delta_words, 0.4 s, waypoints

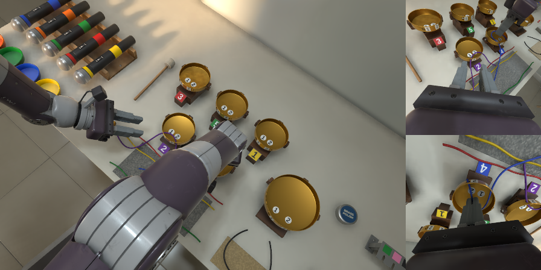R 108 678 223, 7 99 15, -98 5 17, 2. L -118 637 295, 82 56 10, 12 -1 -99, 30. Camera 749, 9 91 40, 100 -10 0

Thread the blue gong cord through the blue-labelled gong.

R left 2 down 12 near 22 tipaway 0 close 2 L right 0
